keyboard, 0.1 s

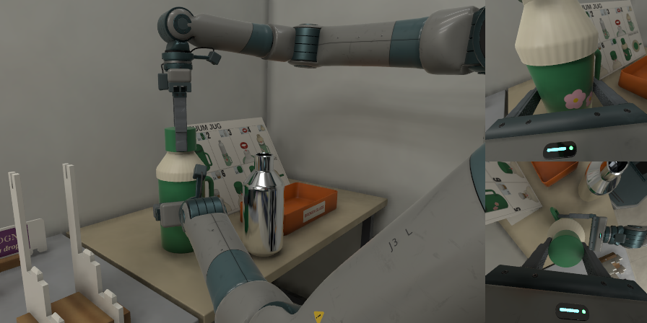R -144 134 832, 0 100 0, 21 0 -98, 70. L -150 296 850, -32 24 92, 95 0 33, 109. Camera 387, 0 21 98, 100 0 0

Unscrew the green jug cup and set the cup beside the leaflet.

R> a1 r9 s1 x10 L> x10
